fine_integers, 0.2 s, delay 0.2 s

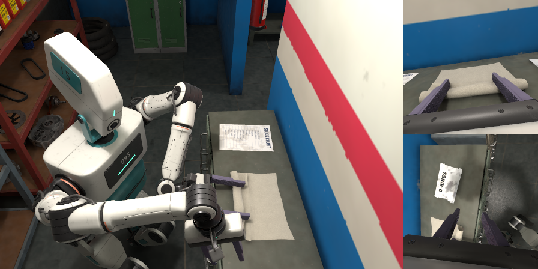R 593 -180 113, 22 11 -97, -86 -44 -25, 61. L 556 63 26, 87 43 -25, 44 -90 2, 116. Base. Camera 694 -540 914, -31 65 -70, 90 43 0
59282,-17973,11349,-24851,15315,-1933,6052,55634,6278,2614,-22302,-5376,-17343,11631,0,0,0

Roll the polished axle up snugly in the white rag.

59364,-17973,11289,-24855,15323,-1919,6052,61513,9274,1338,-22395,-5280,-17201,11633,3,2,0
